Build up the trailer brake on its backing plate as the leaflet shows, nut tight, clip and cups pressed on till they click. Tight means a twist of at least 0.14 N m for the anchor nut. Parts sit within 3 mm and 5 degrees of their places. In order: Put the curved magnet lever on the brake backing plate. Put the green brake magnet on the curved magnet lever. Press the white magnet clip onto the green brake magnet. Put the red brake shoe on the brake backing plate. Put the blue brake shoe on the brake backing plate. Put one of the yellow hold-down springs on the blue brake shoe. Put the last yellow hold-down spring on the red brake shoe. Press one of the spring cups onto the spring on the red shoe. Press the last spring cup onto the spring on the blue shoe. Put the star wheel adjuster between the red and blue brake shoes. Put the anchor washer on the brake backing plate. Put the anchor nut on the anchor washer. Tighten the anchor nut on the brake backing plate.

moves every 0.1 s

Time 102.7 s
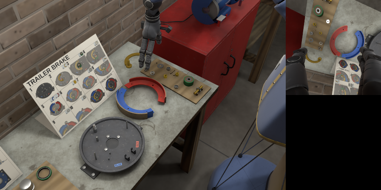C548 R506725519501600500461500408153t500408677i515590678m485590678e584613592

R501499499
hold
hold
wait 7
R500497498
R500494498e498497500
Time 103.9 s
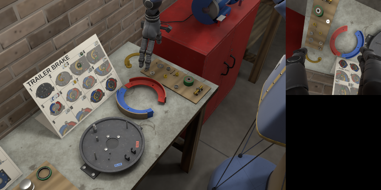C548 R506724519501600500461500408153t500408677i515590678m485590678e584613592

R501490498e498492500
R501485498e499487501
R501481498e499484501
R501477499e499482501
R501473499e500480500
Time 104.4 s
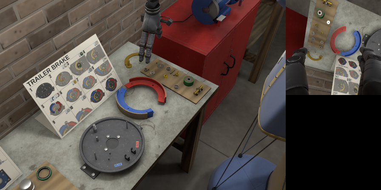C548 R506714519501600500461500408153t500408677i515590678m485590678e584605592

R500474499e500480500
R501478498e499481500
R501481498e498483500
R500479498e498483500
R501479498e498483501
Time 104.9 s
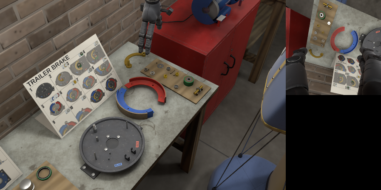C548 R506702519501600500461500408153t500408677i515590678m485590678e585593591

R501479498e499482501
R501480499e499482500
R501478499e499482500
R501479498e498483501
R501479498e498482501
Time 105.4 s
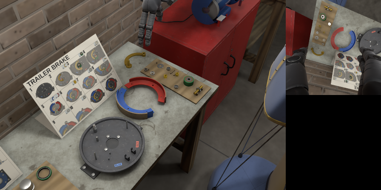C548 R506691519501600500461500408153t500408677i515590678m485590678e585582592

R500478498e499481500
R500481498e498483500
R501481498e498483501
R501479498e499482501
R501478499e499482501
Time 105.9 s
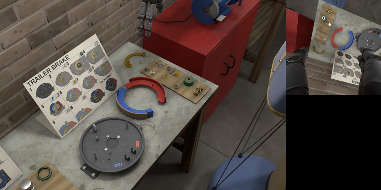C548 R506680519501600500461500408153t500408677i515590678m485590678e585571591

R501478499e499482501
R501479498e498482501
R501479498e498481500
R501477498e499480500
R501478498e499482501
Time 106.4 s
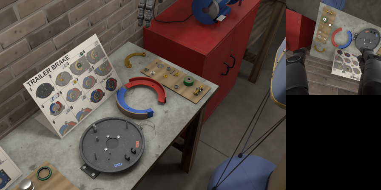C548 R506668519501600500461500408153t500408677i515590678m485590678e585559592

R501480498e498483501
R500483498e497484501
R500487498e497487501
R501491498e498492501
hold
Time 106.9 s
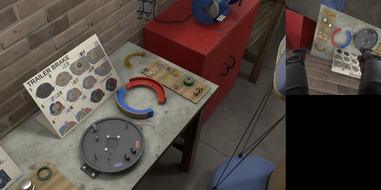C548 R506662519501600500461500408153t500408677i515590678m485590678e584550592

R501498499
hold
hold
hold
B499502500
B497509501
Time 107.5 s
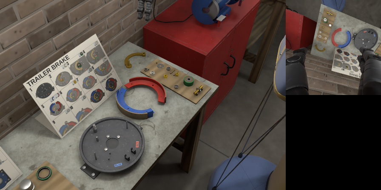C548 R506662519501600500461500408153t500408677i515590678m485590678e584550591

B493518503
R500498494 B489527504
B486536506
B484544507
B481550507
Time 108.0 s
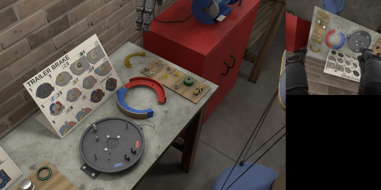C548 R504662497500600500463500407153t500408677i515590678m485590678e581550571

B479556508
B477559509
B477560510
B476563510
B476561509
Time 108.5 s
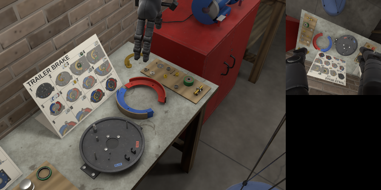C548 R502662457500600500466500406153t500408677i515590678m485590678e577550534

B477559509
B479555509
B481550508
B484543507
B487535505
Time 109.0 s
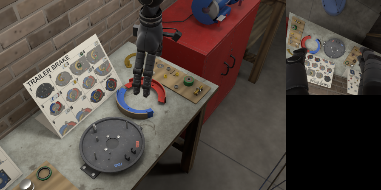C548 R502662420501600500469501405153t500408677i515590678m485590678e574550500

B490526504
B494516503
B497507501
hold
hold
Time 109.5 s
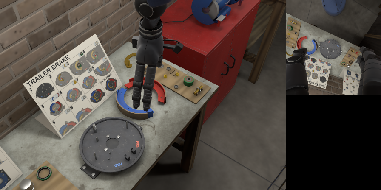C548 R502662411501600500470501405153t500408677i515590678m485590678e573550491

hold
hold
hold
R500495508500498500500t500503500i500499500m500499500
R499494524500495500500t500507503i500494502m500494502
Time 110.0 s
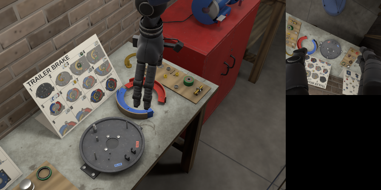C548 R502661413501600500471500404153t500409677i515590678m485590678e574550492

R498507540500489500500t500503500i500497500m500497500
R497523550501484500500t500506502i500495502m500495502e510511526
R496531553501480500500t500515504i500489504m500489504e510513526
R496531550501478500500t500499500i500499500m500499500e510514525
R496531549501476501500t500507502i500494501m500494501e509514524
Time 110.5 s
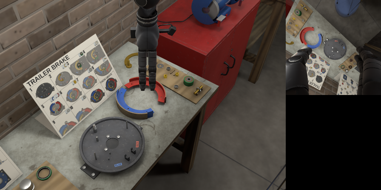C548 R500673440501600500503500400136t500421681i515580682m485580682e581555506

R497532550501474501500t500491496i500506497m500506497e510514524
R498532552501472501500t500502500i500501500m500501500e509514522
R497531552501471501500t500512501i500492501m500492501e508524526
R496531553501469501500t500496498i500503498m500503498e507531529
R497532552501469501500
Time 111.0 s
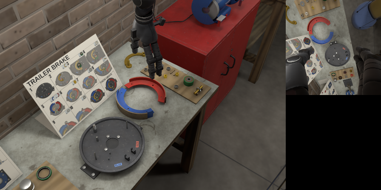C548 R497692470500600501555500416131t500425680i515578681m485578681e586565520

R496532551501468501500
R496531551502467501500
R497531550502467502500e505513512
R497530550501467502500e505512511
R497531552501466501500e502514510
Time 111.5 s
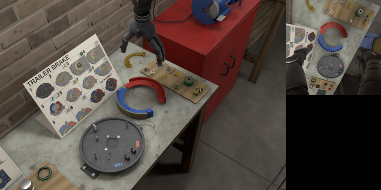C548 R495710500499600501594501466150t500413677i515586678m485586678e590573528

R497530552501467501500e501518511
R496530550501469502500e504533519
R496530550500469502500e505543523
R497530550500470501500e505548523
R496530550501471501500e504552521
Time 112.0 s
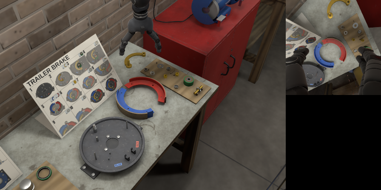C548 R493726526498600499598502521151t500413677i515586678m485586678e593590538

R496531550501473502500e503554518
R496531551501474502500e502557515
R496530551501475501500e499557510
R497531551501477501500e492552502
R497532549501480501500e485539494
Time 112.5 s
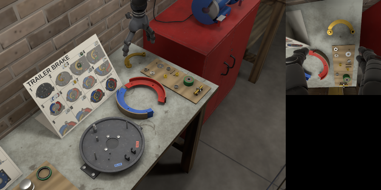C548 R490747558498600497571503570151t500413677i515586678m485586678e593618544

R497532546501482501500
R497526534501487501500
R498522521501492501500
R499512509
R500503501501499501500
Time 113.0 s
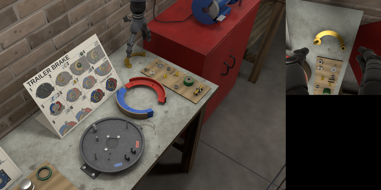C548 R489761576499600496555504584151t500413677i515586678m485586678e586629540

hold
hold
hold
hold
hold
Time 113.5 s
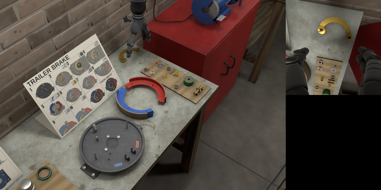C548 R489761575498600497554504584151t500413677i515586678m485586678e586629540

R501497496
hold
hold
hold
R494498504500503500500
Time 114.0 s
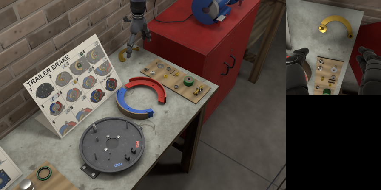C548 R489761575498600497554504584151t500413677i515586678m485586678e586628540

R487499510500506500500
R481503514500509500500
R480507516500511500500
R484508512501510500500
R489505508501506500500
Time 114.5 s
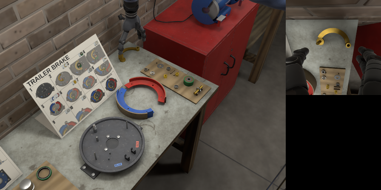C548 R479764583498600496567504574151t500413677i515586678m485586678e571640527

R496501503
R500498498
hold
hold
hold
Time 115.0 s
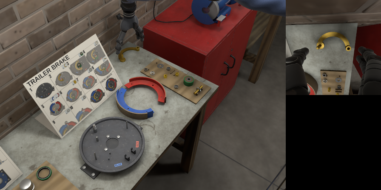C548 R477765584498600497569504573150t500413677i515586678m485586678e567645522

hold
R504498497
R506498496
R507498496
hold
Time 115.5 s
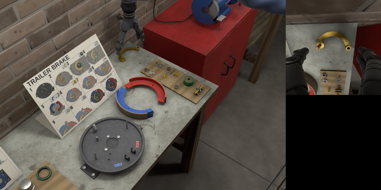C548 R477765584498600497569504573150t500413677i515586678m485586678e568643523

hold
hold
R511488494500504500500t500507500i500493500m500493500
R521478492501508500500t500513500i500488500m500488500
R533480492501515500500i500488500m500488500
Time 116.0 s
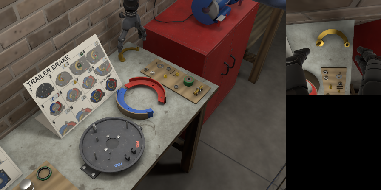C548 R481760583497600498573503568137t500420677i515579678m485579678e577636533

R539490491500522499500t500508500i500488500m500488500
R535494494499525498500t500505500i500488500m500488500
R513497509499526498500t500504500i500488500m500488500
R493500526500527498500t500505500i500488500m500488500e464516473
R485503529500523498500t500507500i500488500m500488500e447522459
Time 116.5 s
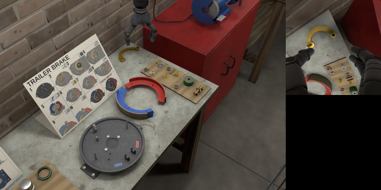C548 R492758586499600500596501528109t500430677i515561678m485561678e586634540

R486506523500517499500t500509500i500488500m500488500e449533454
R493506513501509500500t500509499i500488498m500488498e461537461
R499501505t500509500i500488493m500488493e477525475
Rt500509499i500488487m500488487
R505497497501500500500t500510500i500487484m500487484
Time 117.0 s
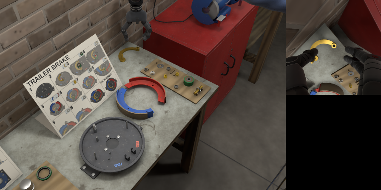C548 R487761595500600499599500512076t500443677i515541671m485541671e573643528

Rt500510499i500489489m500489489
Rt500512491i500490494m500490494
Rt500512487i500498499m500498499
Rt500512484i500496499m500496499
Rt500511490i500497500
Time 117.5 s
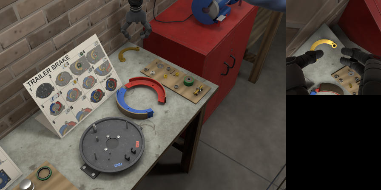C548 R487761594500600500599500512045t500462664i515529660m485529660e573643528

Rt500509495i500497500m500497500
R504499497t500507499
R504507497t500497503i500497499m500497499
R503517496t500499501i500499500m500499500
R503523496t500502499i500501500m500501500
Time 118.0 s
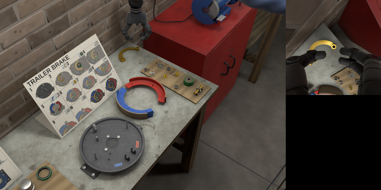C548 R487765595500600500599500512035t500468661i515525660m485525660e570647525

R503525495m500501501
R503526496i500501500
R504525496e494532484
R504521496e499522492
R504518497e501520494
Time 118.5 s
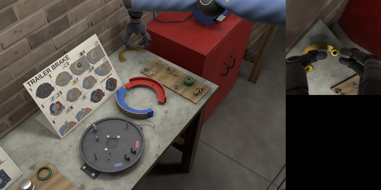C548 R486779595501600500599499512032t500472659i515527660m485527660e567660518

R504510496e500518493
R504502496e499513495
Re500510496
hold
Rt500500502i500498500m500497500
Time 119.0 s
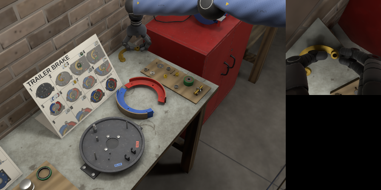C548 R487783595500600500599500512031t500473657i515527660m485527660e567663517

Rt500509501i500489500m500489499
Rt500510501i500488500m500488499
Rt500509501i500490500m500495500
Rt500500501i500501500m500496500
Rt500499501i500501499m500501500
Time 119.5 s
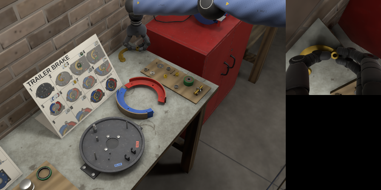C548 R487783595500600500599500512013t500482658i515519661m485517660e567663517

Rt500499499i500495497m500496498
R504499496t500505497i500489496m500492496
Rt500510493i500485493m500487493
Ri500487494m500488494
Rt500512494i500486494m500487494
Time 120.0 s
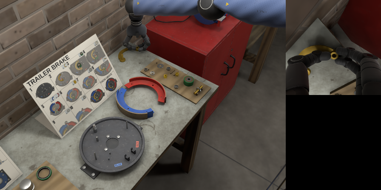C548 R487783595500600500599500512011t500482656i515516660m485515659e567663517

hold
Rm500488494
Rt500511495i500488494m500489494
R508499493501501501500t500510495
R514500488t500509496i500489495m500490495
R518499486
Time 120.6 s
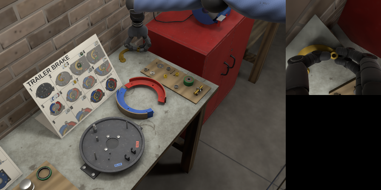C548 R489783592500600501599500511010t500482656i515516660m485514659e570658522

R519499487499500500500m500491496
R513499491t500508497
R505498494i500490495m500492496
hold
R502499496t500507497i500491495
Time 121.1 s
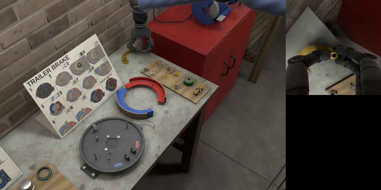C548 R493783590501600501599499511010t500482657i515515661m485514660e578653531

Rm500493496
R502497498
hold
R502497498
hold
